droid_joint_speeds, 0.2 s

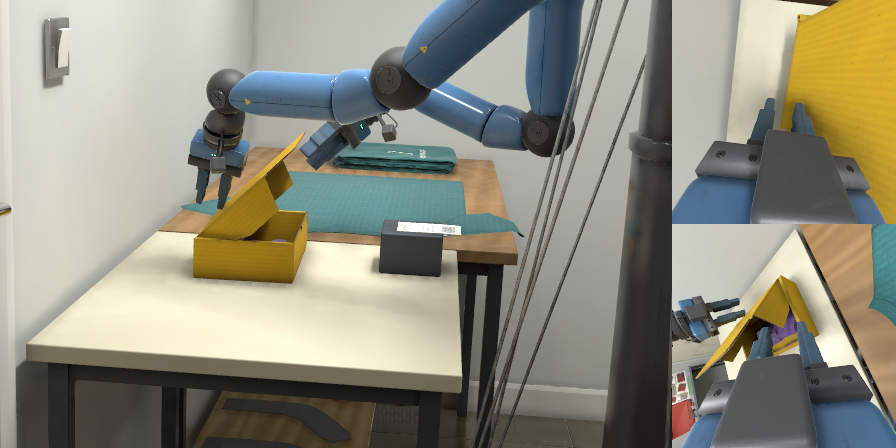R joints 26 -9 118 36 -75 1, 494 -274 175, 69 30 -66, -20 -79 -57, 38. L joints -23 39 49 18 -69 -72, 652 -98 118, 19 -40 -90, -98 -2 -20, 28. Torso joints 758. Base. Camera 262 1841 510, 8 -97 -21, -99 -9 4

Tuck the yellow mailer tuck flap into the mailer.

[0.35, 0.54, -0.36, 0.67, -1.08, 1.03, 0.63, 0.00, 0.01, -0.02, 0.00, 0.01, -0.01, 0.70, 0.000, 0.000, 0.000, 0.00]
